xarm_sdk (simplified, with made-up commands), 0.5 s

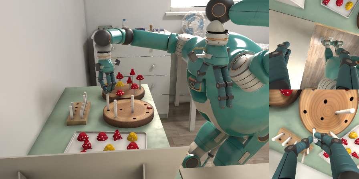R 543 -108 137, -2 1 -100, -49 87 2, 1, tips 0 -10 145, 12 8 147, -12 8 147. L 296 325 263, 0 0 -100, 0 -100 0, 126, tips 0 75 145, 12 -74 147, -12 -74 147. Base. Camera 677 874 528, -24 -90 -37, -96 27 -1
right.set_servo_cartesian([542.9, -108.1, 137.3, 179.1, -0.5, -150.5])
right.set_gripper_position(4)
right.move_thumb(0.0, -9.9, 145.2)
right.move_index(11.5, 8.0, 146.8)
right.move_middle(-11.5, 7.7, 146.5)
left.set_servo_cartesian([295.6, 325.2, 262.6, -180.0, -0.1, 0.0])
left.set_gripper_position(850)
left.move_thumb(0.0, 75.1, 145.5)
left.move_index(11.5, -74.1, 146.5)
left.move_middle(-11.5, -74.1, 146.5)
base.move(0.0, 0.0, 0.0)

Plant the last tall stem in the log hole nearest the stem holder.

right.set_servo_cartesian([542.3, -108.3, 124.0, 179.0, -0.6, -150.5])
right.set_gripper_position(0)
right.move_thumb(0.0, -6.9, 143.9)
right.move_index(11.5, 5.5, 145.4)
right.move_middle(-11.5, 5.2, 145.2)
left.set_servo_cartesian([295.6, 325.3, 262.6, -180.0, 0.0, 0.0])
base.move(-0.1, 0.1, 0.0)
